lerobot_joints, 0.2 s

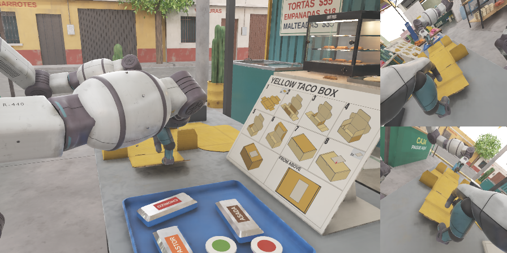R joints 63 53 -43 93 101 -73 -68, 666 -265 47, 1 12 -99, 1 99 12, 31, tips 22 23 139, 24 96 141, 9 54 93. L joints 54 39 -21 89 87 -90 -69, 677 266 46, 0 -12 -99, 2 99 -12, 31, tips 22 -24 140, 23 -96 140, 8 -54 93. Torso joints 460. Base. Camera 465 -1042 374, 33 90 -28, 94 -35 0
{"right_j1.pos": 62.5, "right_j2.pos": 52.6, "right_j3.pos": -42.8, "right_j4.pos": 92.5, "right_j5.pos": 101.2, "right_j6.pos": -72.9, "right_j7.pos": -68.3, "right_grip.pos": 26, "right_thumb_x.pos": 22.4, "right_thumb_y.pos": 23.4, "right_thumb_z.pos": 139.1, "right_index_x.pos": 23.5, "right_index_y.pos": 95.9, "right_index_z.pos": 140.6, "right_middle_x.pos": 8.9, "right_middle_y.pos": 54.3, "right_middle_z.pos": 92.7, "left_j1.pos": 53.9, "left_j2.pos": 38.9, "left_j3.pos": -20.7, "left_j4.pos": 89.5, "left_j5.pos": 87.1, "left_j6.pos": -90.5, "left_j7.pos": -69.2, "left_grip.pos": 26, "left_thumb_x.pos": 21.9, "left_thumb_y.pos": -23.7, "left_thumb_z.pos": 139.6, "left_index_x.pos": 23.2, "left_index_y.pos": -95.8, "left_index_z.pos": 140.2, "left_middle_x.pos": 8.5, "left_middle_y.pos": -54.1, "left_middle_z.pos": 92.8, "t1.pos": 460.4, "forward.pos": 0.0, "left.pos": 0.0, "turn_left.pos": 0.0}

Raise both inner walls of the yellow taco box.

{"right_j1.pos": 61.7, "right_j2.pos": 52.2, "right_j3.pos": -43.9, "right_j4.pos": 90.4, "right_j5.pos": 101.1, "right_j6.pos": -71.6, "right_j7.pos": -70.9, "right_grip.pos": 29, "right_thumb_x.pos": 23.4, "right_thumb_y.pos": 20.4, "right_thumb_z.pos": 139.1, "right_index_x.pos": 23.2, "right_index_y.pos": 95.8, "right_index_z.pos": 140.8, "right_middle_x.pos": 8.9, "right_middle_y.pos": 54.4, "right_middle_z.pos": 92.0, "left_j1.pos": 52.8, "left_j2.pos": 38.7, "left_j3.pos": -20.9, "left_j4.pos": 87.6, "left_j5.pos": 86.4, "left_j6.pos": -89.4, "left_j7.pos": -71.7, "left_grip.pos": 28, "left_thumb_x.pos": 22.8, "left_thumb_y.pos": -21.2, "left_thumb_z.pos": 138.7, "left_index_x.pos": 22.8, "left_index_y.pos": -95.8, "left_index_z.pos": 140.2, "left_middle_x.pos": 8.5, "left_middle_y.pos": -54.0, "left_middle_z.pos": 92.1, "t1.pos": 460.5, "forward.pos": 0.0, "left.pos": 0.0, "turn_left.pos": 0.0}
